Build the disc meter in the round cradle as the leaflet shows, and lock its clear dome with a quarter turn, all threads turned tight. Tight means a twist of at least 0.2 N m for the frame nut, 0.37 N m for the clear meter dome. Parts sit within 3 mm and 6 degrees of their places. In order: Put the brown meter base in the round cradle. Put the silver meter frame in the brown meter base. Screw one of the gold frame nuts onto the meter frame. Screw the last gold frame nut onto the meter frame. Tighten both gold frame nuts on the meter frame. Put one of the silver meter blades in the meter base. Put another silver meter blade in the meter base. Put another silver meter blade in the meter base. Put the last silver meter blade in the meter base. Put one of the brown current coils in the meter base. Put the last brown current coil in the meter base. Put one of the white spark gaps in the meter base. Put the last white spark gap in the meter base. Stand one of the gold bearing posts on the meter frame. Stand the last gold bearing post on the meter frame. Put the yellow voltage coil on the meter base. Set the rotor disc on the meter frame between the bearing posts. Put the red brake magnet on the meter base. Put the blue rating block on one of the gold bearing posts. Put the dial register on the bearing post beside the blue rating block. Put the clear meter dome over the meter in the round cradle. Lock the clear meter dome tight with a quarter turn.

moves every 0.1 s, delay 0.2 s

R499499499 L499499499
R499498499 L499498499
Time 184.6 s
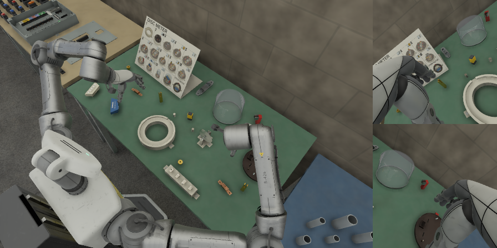C558 R557701359500600500569500573104t509490633i525612635m507613635r489613631e559687265 L442695417500600500431500427104t509510633i525388635m506387635r489387631e355666445

R499494499e500496502 L499495499e501497501
R499490499e500491502 L499490499e501492501
R499485499e500487501 L499486499e501487501
R499482499e500483502 L499482499e501483501
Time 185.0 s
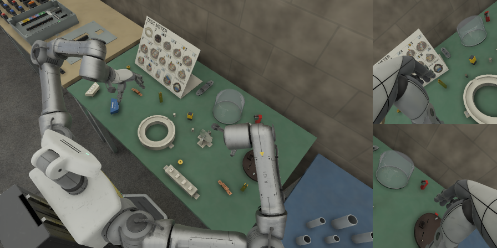C558 R557700359500600500569500573104t509490633i525612635m507613635r489613631e559687265 L442693417500600500431500427104t509510633i525388635m506387635r489387631e355666445

R499478500e500480502 L499478499e501480501
R499474500e500478503 L499474499e502478500
R499473499e500478503 L499474499e502479500
R499478499e500481502 L499478500e502481501
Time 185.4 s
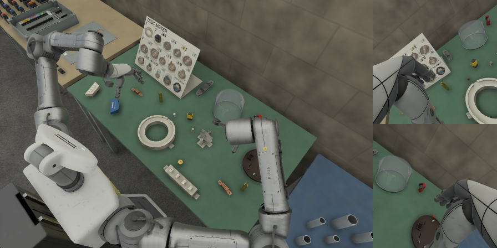C558 R557691360500600500569500573104t509490633i525612635m507613635r489613631e559679265 L442685417500600500431500427104t509510633i525388635m506387635r489387631e355658445

R499480499e500481501 L499479500e501480501
R499477499e500479502 L499477499e501479501
R499478499e500479502 L499478499e501479501
R499477499e500479502 L499477499e501479501
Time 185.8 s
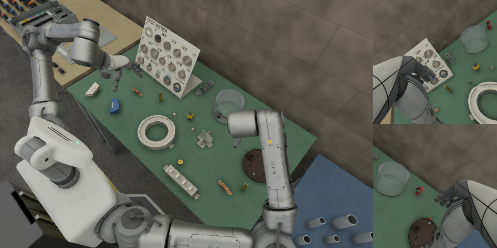C558 R557681360500600500569500573104t509490633i525612635m507613635r489613631e559670265 L442675417500600500431500427104t509510633i525388635m506387635r489387631e355649445

R499478499e500479502 L499478499e501479501
R499478499e500479502 L499478499e501479501
R499477499e500479502 L499478499e501479501
R499476499e500478502 L499477499e501479500
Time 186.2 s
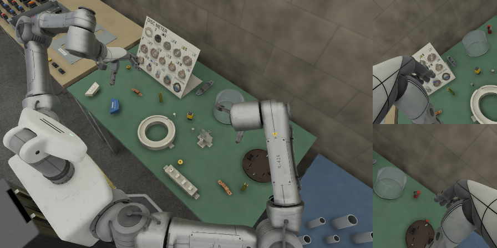C558 R557672359500600500569500573104t509490633i525612635m507613635r489613631e559660265 L442665417500600500431500427104t509510633i525388635m506387635r489387631e355639445

R499480499e500481502 L499480499e501481501
R499480499e500481502 L499480499e501481501
R499478500e500480502 L499478499e501480501
R499477500e500479502 L499477499e501480501
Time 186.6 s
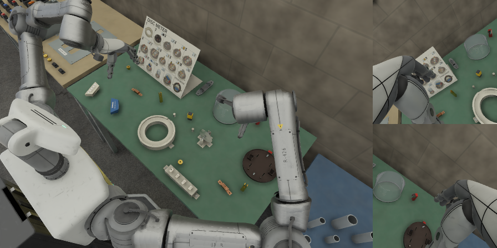C558 R557663359500600500569500573104t509490633i525612635m507613635r489613631e559651265 L442656417500600500431500427104t509510633i525388635m506387635r489387631e355630445

R499479499e500481502 L499479499e501481501
R499479499e500482502 L499480499e501481501
R499479499e500481502 L499479499e501481501
R499480499e500481501 L499479500e501481501
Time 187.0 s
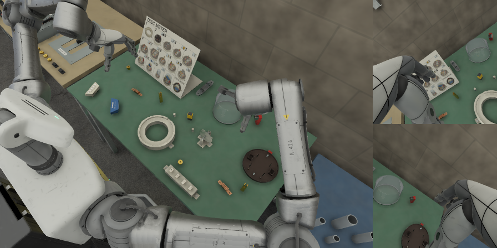C558 R557654360500600500569500573104t509490633i525612635m507613635r489613631e559642265 L442647417500600500431500427104t509510633i525388635m506387635r489387631e355621445

R499480499e500481501 L499480499e501481501
R499478499e500481502 L499479499e501481501
R499479499e500481502 L499480499e501481501
R498480499e500481502 L499479499e501481501
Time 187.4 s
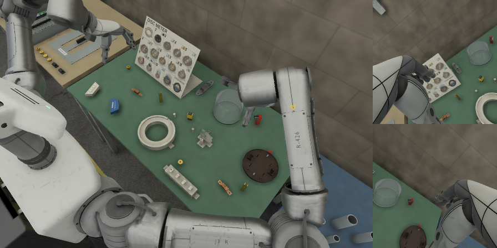C558 R557645360500600500569500573104t509490633i525612635m507613635r489613631e559633265 L442638417500600500431500427104t509510633i525388635m506387635r489387631e355612445

R498481499e500482502 L499480499e501482501
R499483499e500484501 L499483499e501483501
R499487499e501486500 L499488499e500485501
R499492499e500492501 L499493499e500491501
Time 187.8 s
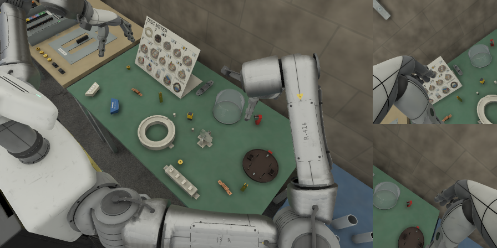C558 R556637359500600500569500573104t509490633i525612635m507613635r489613631e559624265 L442630417500600500431500427104t509510633i525388635m506387635r489387631e355604445

Le501498501
hold
hold
hold
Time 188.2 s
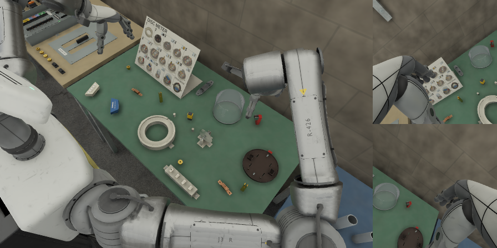C558 R557634359500600500569500573104t509490633i525612635m507613635r489613631e559620265 L442628417500600500431500427104t509510633i525388635m506387635r489387631e355599445

Ri498500500m499490500r500496501
Ri495500500m498463491r499475498
Ri493500500m499441467r499439478
Ri494500499m501450450r500437450
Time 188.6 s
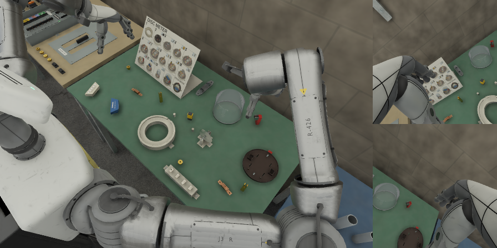C558 R557634360500600500569500573103t509490633i524612635m506606635r489610632e559620265 L442628417500600500431500427104t509510633i525388635m506387635r489387631e355599445

Rm501474460r502462445
Rr502490463
Rm501498493r501501488
Rm501499495r500500496
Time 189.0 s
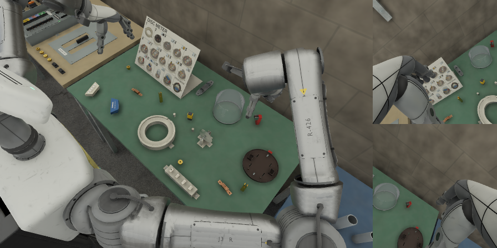C558 R557634359500600500569500573072t509490633i517608636m506548586r489543579e559620265 L442628417500600500431500427104t509510633i525388635m506387635r489387631e355599445

B502501500
Rm500500498 B509508500
L499499500 B520517500
B527523500
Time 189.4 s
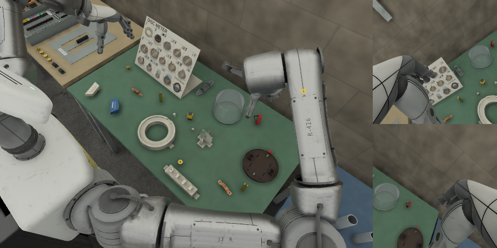C558 R557634360500600500569500573071t509490633i517608636m507547580r489543572e559620265 L442627417500600500431500427104t509510633i525388635m506387635r489387631e355599445

B526521500
B516513500
hold
hold
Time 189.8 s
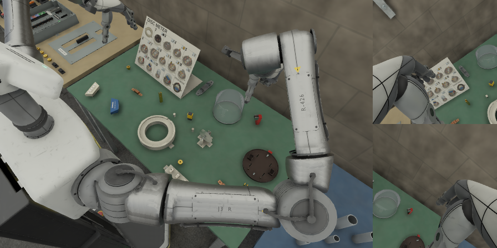C558 R558635376500600499569501573071t509490633i517608636m507547580r489543572e560621278 L444629433500600499431499427104t509510633i525388635m506387635r489387631e355599458

hold
hold
hold
hold
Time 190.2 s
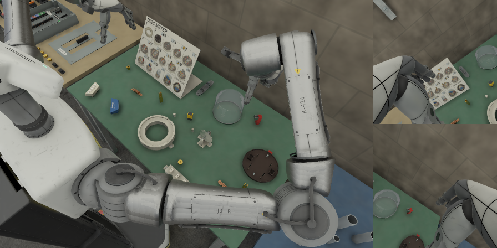C558 R557633371500600501569499573071t509490633i517608636m507547580r489543572e560620278 L443626428500600501431501428104t509510633i525388635m506387635r489387631e356599459

hold
hold
hold
hold
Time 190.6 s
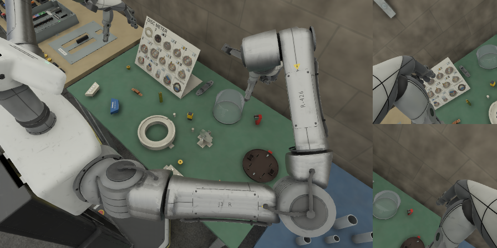C558 R558635376500600499569501573071t509490633i517608636m507547580r489543572e560620279 L444628433500600499431499427104t509510633i525388635m506387635r489387631e356599459

R499500499
R497502503501500502500 L501501502
R491504505502499505500e500502501
R484505505504499509500e500503498
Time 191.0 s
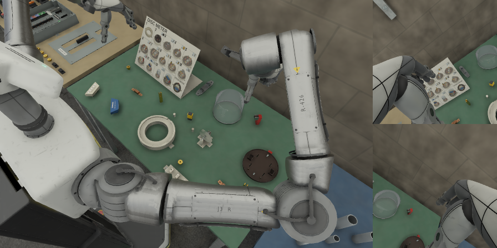C558 R557634373500600500569500573071t509490633i517608636m507547580r489543572e560620279 L443627430500600500431500427104t509510633i525388635m506387635r489387631e356599459

R478505503506499513500e500505495
R472505503507500517500e500506494
R466505504508501521500e499505495
R461503505508502526500e499506493
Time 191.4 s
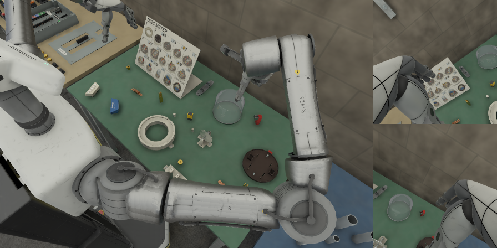C558 R549637376484599507567506574071t509490633i517608636m507547580r489543572e560621278 L443628431500600500431500428104t509510633i525388635m506387635r489387631e356599459

R458499505509503531500e499509489
R456493505509505537500e498508488
R456486504508508542500e498510487
R460477503506511546500e498511486
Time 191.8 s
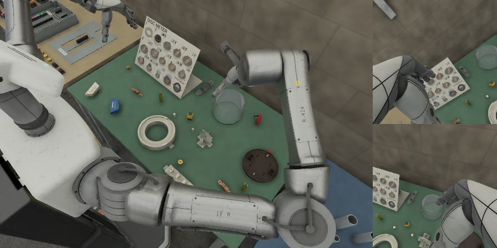C558 R531637379448583519564524573071t509490633i517608636m507547580r489543572e559624273 L443628431500600500431500427104t509510633i525388635m506387635r489387631e356599459

R468469503504514551500e497511485
R479466505500517557500e496510485
R491465507496520563500e496512482
R505468508491523567500e495512481 Le501500500
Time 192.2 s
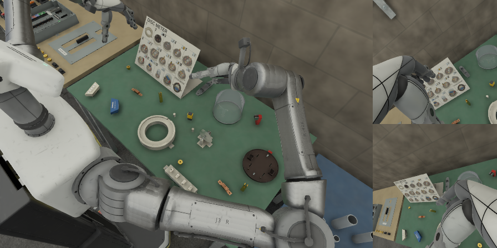C558 R514624382412529537548559565071t509490633i517608636m507547580r489543571e558627267 L443628431500600500431500428104t509510633i525388635m506387635r489387631e356599459

R521473508486524570500e494510480
R537475507485524569500e493505480
R551479505486524566500e492502481
R561488503486524563500e493501482
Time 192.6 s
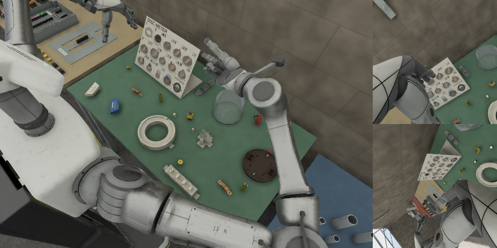C558 R520608387439458567489589545071t509490633i517608636m507547580r489543571e556630258 L444628431500600500431500428104t509510633i525388635m506387635r489387631e355599459

R567500500485524562500e493498483
R569515496485524561500e492494484
R566530492485525560500e492493485
R559544486484525559500
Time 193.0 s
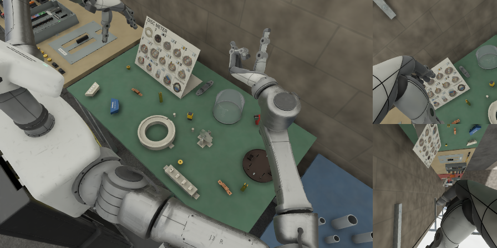C558 R550605389514453587431558542071t509490633i517608636m507547580r489543571e552628250 L443628431500600500431500427104t509510633i525388635m506387635r489387631e355599459

R549554480483524557500
R539561474483524555500
R527564470483524553500e493493489
R515564467484524549500e494496491
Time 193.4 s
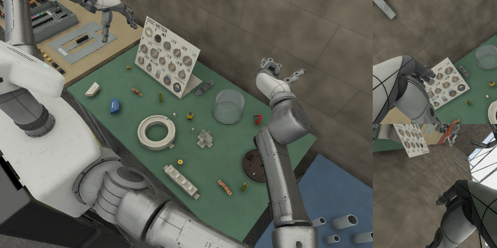C558 R577627382562510578422504562071t509490633i517608636m507547580r489543571e548624243 L444628431500600500431500427104t509510633i525388635m506387635r489387631e356599459

R504563464483523546500e494493492
R498557461484522542500e493491492
R494550460484522538500
R494542458484522534500
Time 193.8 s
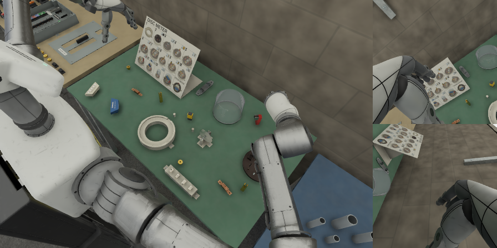C558 R583657367554570547457476587071t509490633i517608636m507547580r489543571e545621238 L444628431500600500431500427104t509510633i525388635m506387635r489387631e355599459

R495533458486522530500
R495525460487521526500
R496518465488519521500
R496513471491515516500
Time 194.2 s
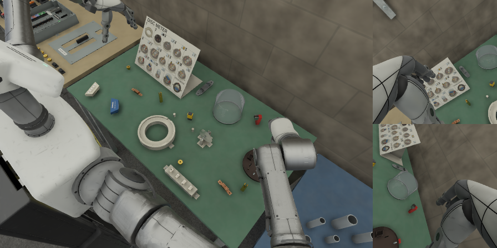C558 R580676348523596516498484599071t509490633i517608636m507547580r489543571e541614234 L444628431500600500431500427104t509510633i525388635m506387635r489387631e355599459

R496509477493511512500
R497505485495508508500
R498501493
R498500498499501501500
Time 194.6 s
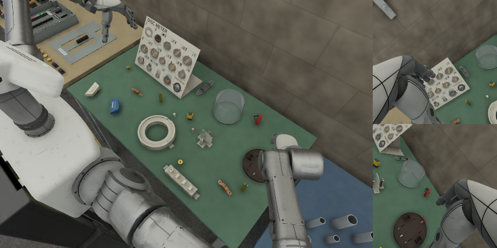C558 R577682336502600502521498598071t509490633i517608636m507547580r489543571e538610232 L444628431500600500431500427104t509510633i525388635m506387635r489387631e356599459

hold
R499498500
hold
R500503501500499499500t501505501i499500500
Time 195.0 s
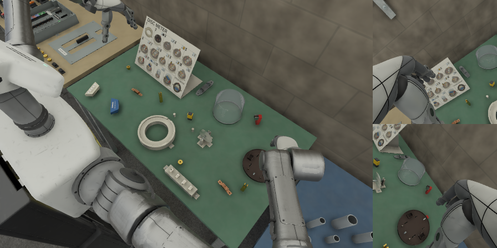C558 R577682335500600500523500597071t509490633i517608636m507547580r489543571e537609232 L444628431500600500431500427104t509510633i525388635m506387635r489387631e356599459

R502512505500497499500t500509502i499496501r500500499
R504522510500493500500t500502500i499502499r501500500
R508530514500487500500t500502501i500501500
R510535515500483499500t500513501i501489502m500500498r500500498
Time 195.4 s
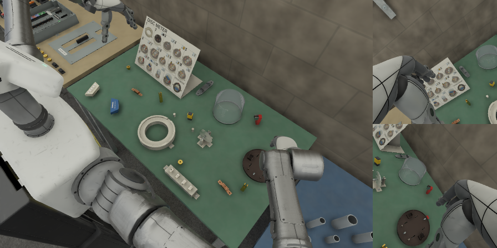C558 R578686336500600500520500598064t510496634i516605636m507547580r489543571e539612233 L443628431500600500431500427104t509510633i525388635m506387635r489387631e356599459

R510537515501481499500t500500499i501500500m500500501r499500500
R509537515501481500500i500503499m500500501
R508536516500481500500t499492498m500500501r500500501
R508535516500481499500
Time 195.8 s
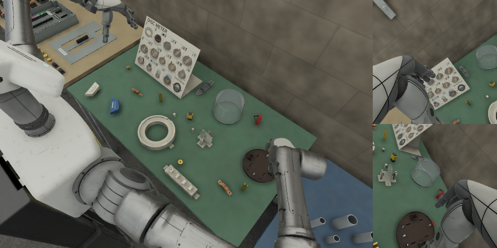C558 R583702343500600501495499600058t510500635i517603637m507547580r489543570e547628240 L444628431500600500431500427104t509510633i525388635m506387635r489387631e356599459

R509536516500480499500t500499500
R509537515500481499500
R509537515500481499500
R509537514500481499500
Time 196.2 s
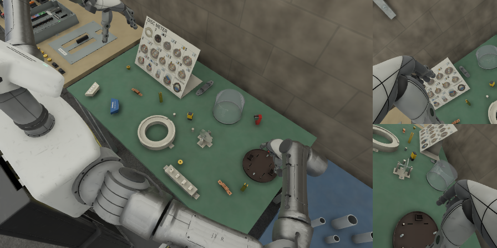C558 R587718350499600501466499594066t510495633i516608635m507547580r489543571e553646253 L444628431500600500431500427104t509510633i525388635m506387635r489387631e355599459

R508537515501481499500
R507536513500482499500
R506534511500484499500
R504529509500487499500e499514544
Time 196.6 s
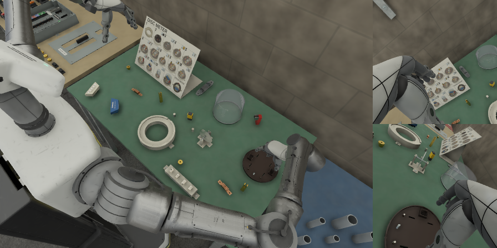C558 R591735356499600502441498581066t509495633i516608635m507547580r489543571e555661271 L444628431500600500431500427104t509510633i525388635m506387635r489387631e355599459

R502523505499493499500
R501513502499498499500
R500505500
hold
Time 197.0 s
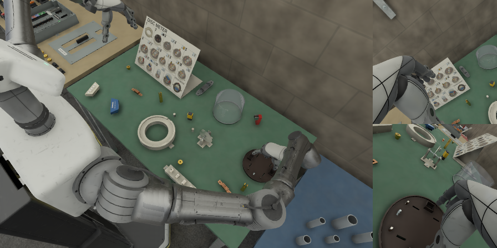C558 R593747360499600501429498570066t509495633i516608635m507547580r489543571e554668287 L444628431500600500431500427104t509510633i525388635m506387635r489387631e355599459

R499499499
hold
hold
hold
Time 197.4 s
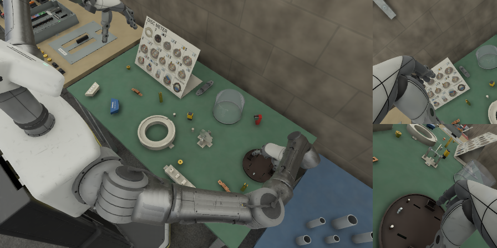C558 R594748360499600501429498570066t509495633i516608635m507547580r489543571e554669289 L443628431500600500431500427104t509510633i525388635m506387635r489387631e355599459

R498497500
hold
hold
hold
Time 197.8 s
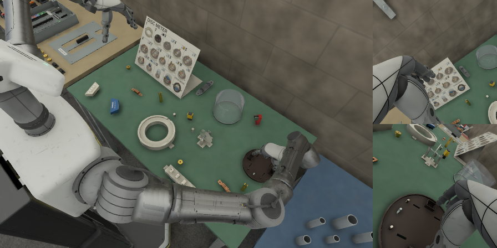C558 R593748360499600501429499571066t509495633i516608635m507547580r489543571e554669289 L444628431500600500431500427104t509510633i525388635m506387635r489387631e355599459

R497504498500499500500
R496509496
R496511496
R497511497
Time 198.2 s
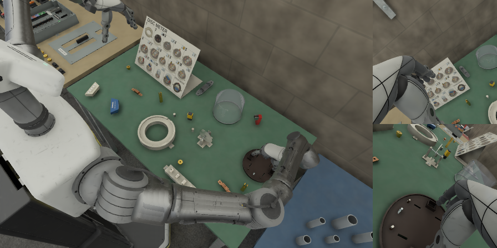C558 R593749359499600501429498570066t509495633i516608635m507547580r489543571e554669289 L443628431500600500431500427104t509510633i525388635m506387635r489387631e355599459

R498510498
R498508499
R498505500500500500500
hold
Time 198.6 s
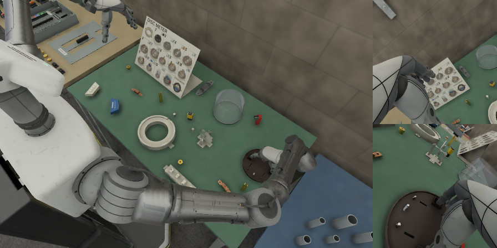C558 R592754359499600501429498570067t509495633i516609635m507547580r489543571e553672290 L443628431500600500431500427104t509510633i525388635m506387635r489387631e355599459

hold
Ri500498501
Rt500511502i500489502m500500499r500500499
Rt501522502i501479503m500500497r500500497
Rt501531501i501471502m500500496
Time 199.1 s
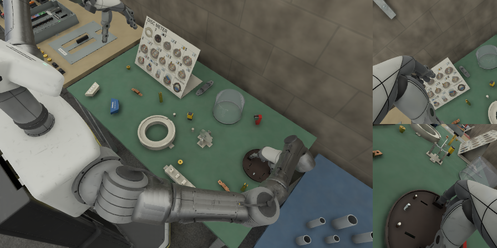C558 R592755359499600501429499570067t509494633i516609635m507547580r489543571e552673290 L443628431500600500431500427104t509510633i525388635m506387635r489387631e355599459

Rt501530501r500500497
Rt501530501m500500497r500500497
Rt501529501m500500497r500500497 L499499499
Rt501529501m500500497r500500497
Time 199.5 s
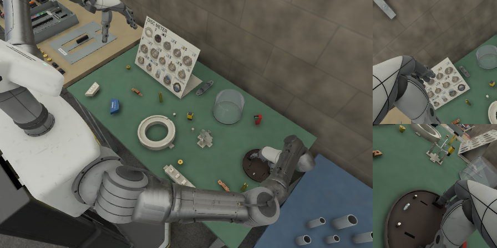C558 R592755359499600501429499570064t510496634i516606636m507547576r489543568e552672290 L443628431500600500431500427104t509510633i525388635m506387635r489387631e355599459

Rt501529501m500500497r500501497
R499498499t501529501m500500497r500501497
R499495499t501529501m500500497r500501497
R499491499t501529501m500500497r500501498
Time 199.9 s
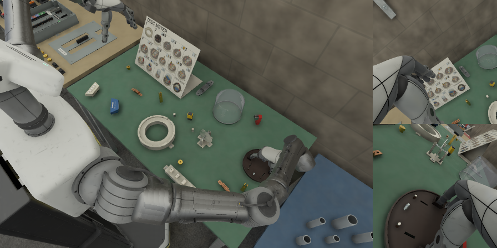C558 R592755359499600501429499570064t510496634i516606636m507547573r489544564e552672290 L443628431500600500431500427104t509510633i525388635m506387635r489387631e355599459

R499488499t501529501m500501497
R498489499t501529501r500502499
R498492500t501529501m500501499
Rt501529501
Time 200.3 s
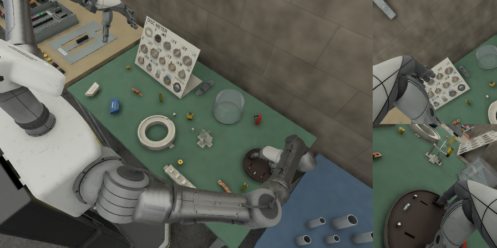C558 R592752358499600501429499570064t510496634i516606636m507547569r489545561e553671289 L444628431500600500431500427104t509510633i525388635m506387635r489387631e355599459

Rt501529501
Rt501529501
R498493499t501529501
R497483499t501529501
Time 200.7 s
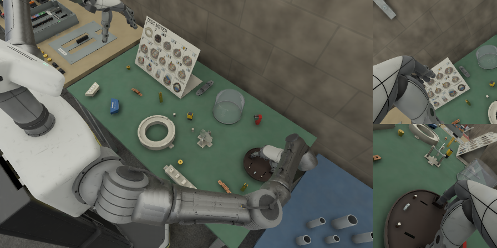C558 R592751359499600501429498570065t510496634i516606636m507548568r489547560e553671288 L443628431500600500431500427104t509510633i525388635m506387635r489387631e355599459

R494473500t501529501
R490467503t501529501e506484488
R486466504t501529501e505483486
R481469506t501529501e503486487
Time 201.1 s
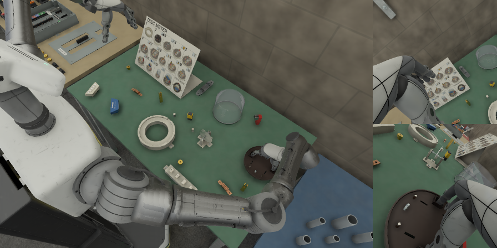C558 R591745359499600501429499570065t510496634i516606636m507548568r489547560e554668284 L444628431500600500431500427104t509510633i525388635m506387635r489387631e355599459

R475473508t501529501e502490488
R470477510t501529501e501492489
R465482512t501529501e500494491
R461485513501501501500t501529501e500496493
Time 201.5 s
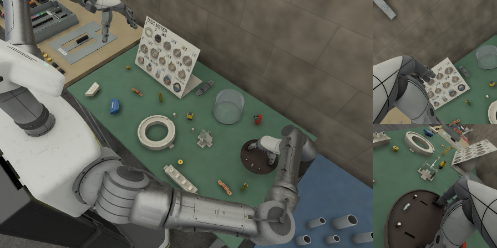C558 R584733361499600501429499570065t510496634i516606636m507548568r489547560e556661277 L444628431500600500431500427104t509510633i525388635m506387635r489387631e355599459

R456489514t501529501e500499496
R452493516t501529501e499502498
R450496517t501529501e499504502
R449498517500500500500t501529501
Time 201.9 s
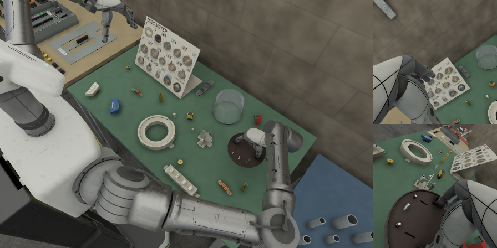C558 R568727367499600501429499571065t510496634i516606636m507548568r489547560e556659272 L443628431500600500431500427104t509510633i525388635m506387635r489387631e355599459

R449498517t501529501
R449498517t501529501
R450498516t501529501
R449499517501501501500t501529501
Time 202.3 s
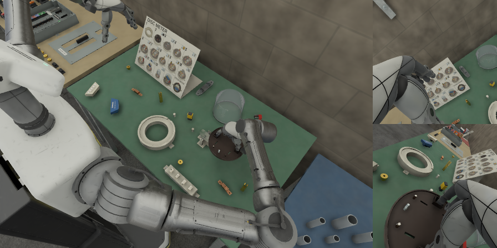C558 R546726375499600501429499571065t510496634i516606636m507548568r489547560e555661273 L443628431500600500431500427104t509510633i525388635m506387635r489387631e355599459

R449499517t501529501
R449498517t501529501
R449498516t501529501
R449498516t501529501
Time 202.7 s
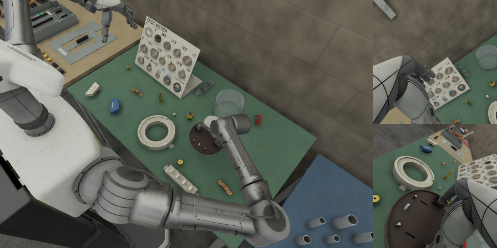C558 R525726382499600501430499571065t510496634i516606636m507548568r489547560e554667279 L443628431500600500431500427104t509510633i525388635m506387635r489387631e355599459

R449499517t501529501
R449499517500500499500t501529501
R450500516t501529501
R450502515501501500500t501529501
